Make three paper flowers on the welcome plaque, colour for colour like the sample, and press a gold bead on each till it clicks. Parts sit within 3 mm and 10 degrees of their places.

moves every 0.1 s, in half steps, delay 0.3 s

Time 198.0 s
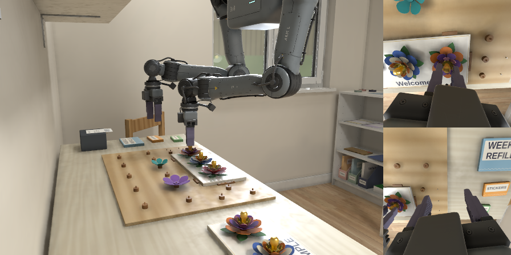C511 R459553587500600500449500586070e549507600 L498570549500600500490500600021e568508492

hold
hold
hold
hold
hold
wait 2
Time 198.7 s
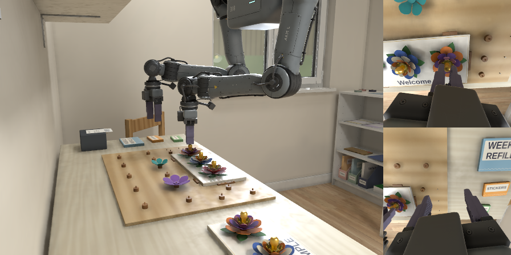C511 R459553587500600500449500586070e549507600 L498570549500600500490500600006e567508492

hold
L500504500
L500508500
L500508500
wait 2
L502510501
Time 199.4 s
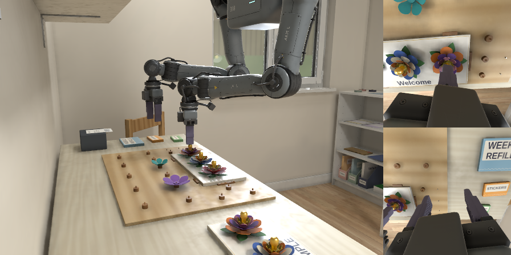C511 R459553587500600500449500586070e549507600 L498571549500600500490500600000e567508492

L502518501
L503524499
L503528497
L506530496
hold
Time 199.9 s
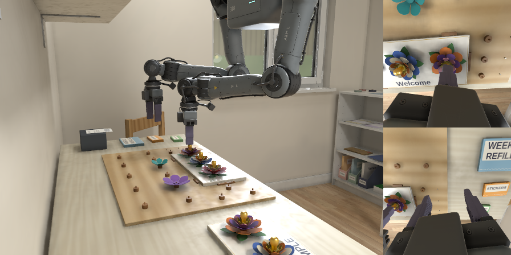C511 R459553587500600500449500586070e549507600 L497571550500600500490500600000e567508492

hold
L506512496
L506498496500500500524
L503494497
L500494500
hold
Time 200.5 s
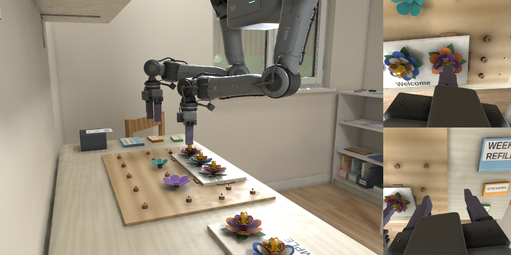C511 R459553587500600500449500586070e549508600 L497571549500600500490500600000e567508492

hold
hold
hold
hold
L500504500
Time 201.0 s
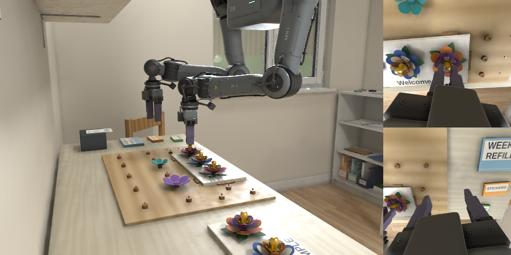C511 R459553587500600500449500586070e549508600 L498570549500600500490500600023e568508492

L500516500
L501526503
L501518503
hold
hold
L501500498500500500476
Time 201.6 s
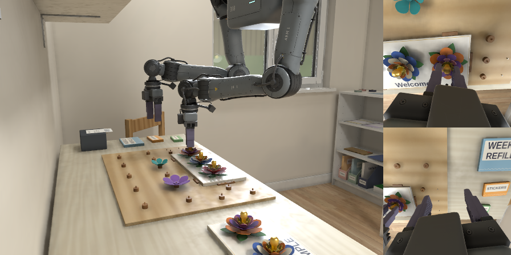C511 R459553587500600500449500586070e549507600 L498573549500600500490500600024e568508493

hold
hold
hold
hold
hold
hold
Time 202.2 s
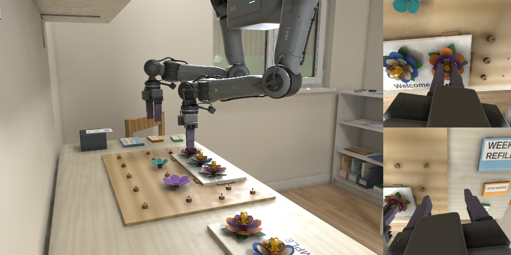C511 R459553587500600500449500586070e549507600 L498574549500600500490500600015e568508493

hold
L500498500
L500494500
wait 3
L500490500
L500482500
L500486500
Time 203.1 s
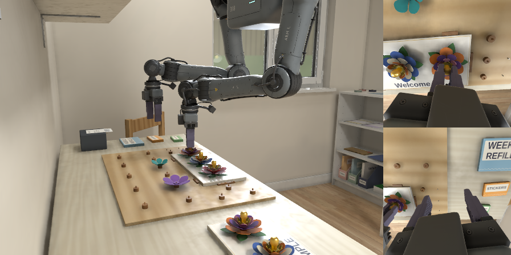C511 R459553587500600500449500586070e549507600 L498573549500600500490500600014e568508492

L500496500
hold
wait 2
L500506500
L500512500
L500516500
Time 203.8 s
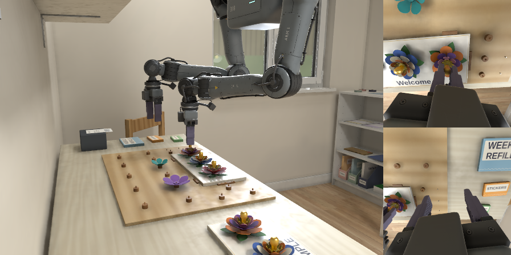C511 R459553587500600500449500586070e549507600 L498570549500600500490500600014e568508492

L500514500
L500508500
hold
hold
L500502500
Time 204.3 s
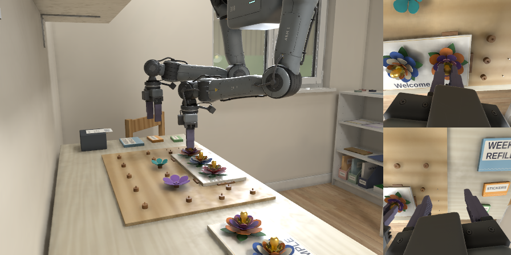C511 R459553587500600500449500586070e549507600 L498573549500600500490500600014e568508493

L500500500500500500510
L500500500500500500507
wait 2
L500498500
L500484500
L500474500
L498480499
hold
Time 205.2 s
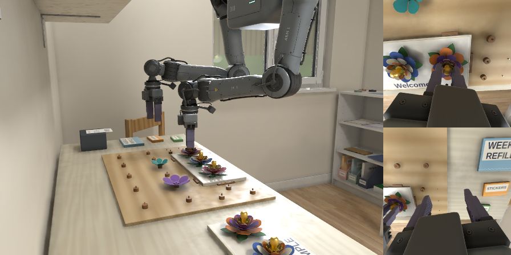C511 R459553587500600500449500586070e549507600 L498573549500600500490500600021e568508493

hold
L500502500500500500478
hold
hold
hold
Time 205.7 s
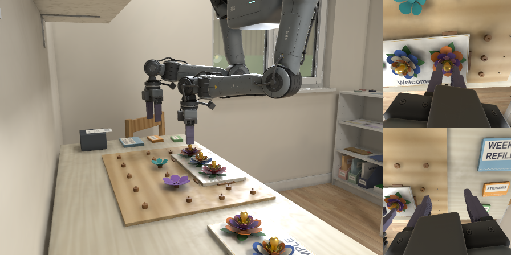C511 R459553587500600500449500586070e549507600 L498570549500600500490500600021e568508492

hold
hold
hold
L500504500
L500508500
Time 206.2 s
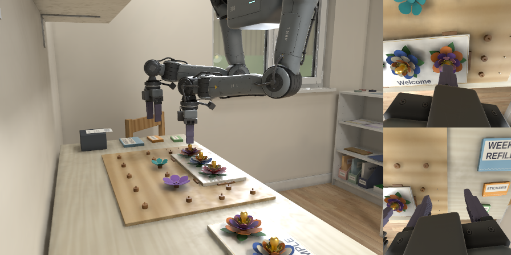C511 R459553587500600500449500586070e549507600 L498570549500600500490500600000e568508492

L500508500
hold
hold
L503510499
L503518499
L503524499
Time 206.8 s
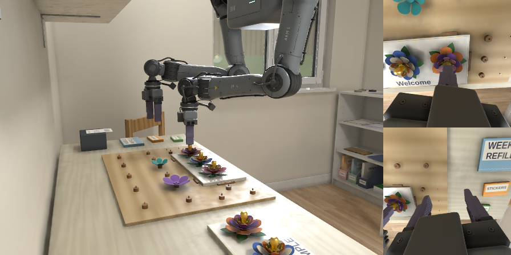C511 R459553587500600500449500586070e549507600 L498571549500600500490500600000e568508492

L503530497
hold
L503530497
hold
hold
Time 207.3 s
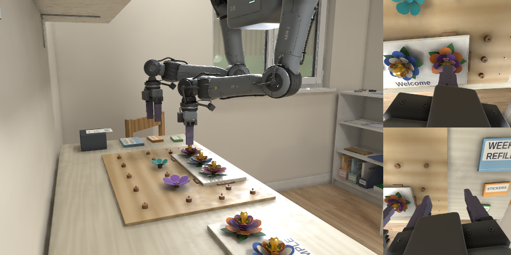C511 R459553587500600500449500586070e549507600 L498571549499600501490499600000e568508493

L503512497
L503498497498500499524
L503494499
hold
hold
hold
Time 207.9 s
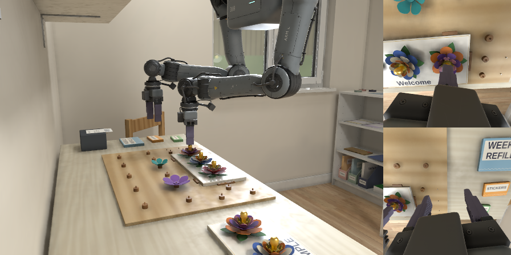C511 R459553587500600500449500586070e549508600 L498571549500600500490500600000e567508492

hold
L500502500
L500514500
L500526500
L502520501
hold
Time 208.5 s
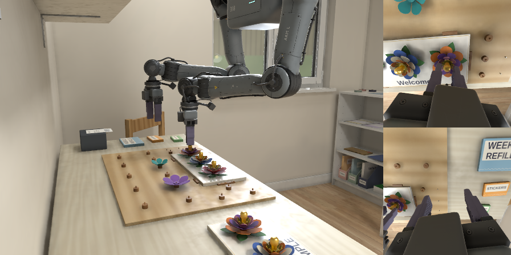C511 R459553587500600500449500586070e549508600 L498571549500600500490500600024e567508492

hold
L498500499500500500476
hold
L500500500
hold
hold
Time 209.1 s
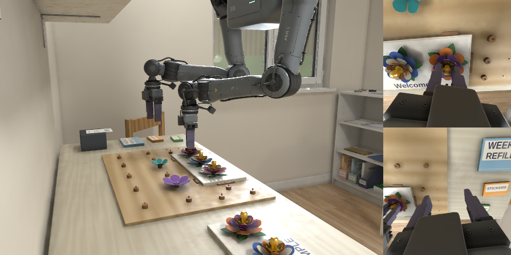C511 R459553587500600500449500586070e549507600 L498574549500600500490500600024e568508493

hold
hold
hold
L500498500
L500494500
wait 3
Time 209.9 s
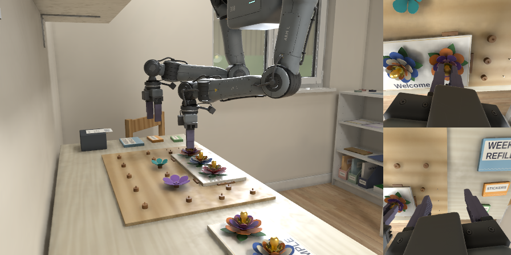C511 R459553587500600500449500586070e549507600 L498574549500600500490500600014e567508493

L500500500
L500504500500500500511
hold
hold
hold
L500496500
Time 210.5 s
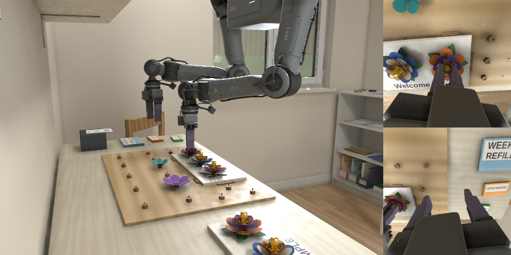C511 R459553587500600500449500586070e549507600 L498574549500600500490500600014e568508493

L501476498
L503456493500500500540
L512450475500498500540
L522454453500496500530
L532454433500494500500
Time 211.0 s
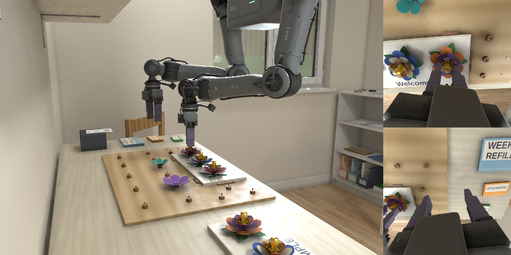C511 R459553587500600500449500586070e549507600 L498570549500600500490500600032e568508492

L536454422500494500500
L540454417501494498500
L539454419499492497500
L532462433498494499500e547494466
L522472448498496499500
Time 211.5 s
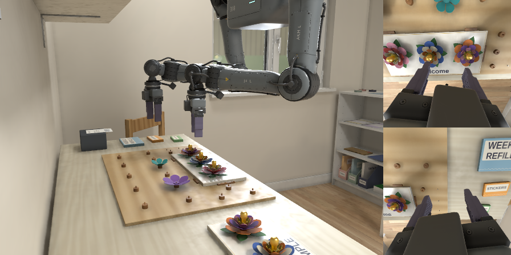C511 R459553587500600500449500586070e549507600 L505557533499600500486499599069e577509481

L512486473
hold
L500500500500500500500
hold
hold
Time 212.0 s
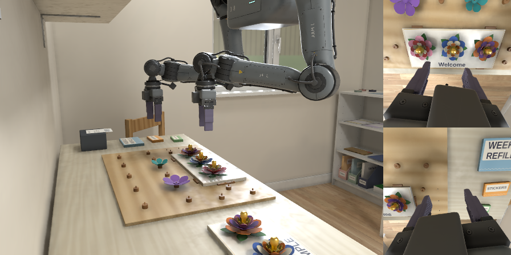C511 R459553587500600500449500586070e549508600 L512549519500600500482500598069e588507473

hold
hold
hold
hold
hold
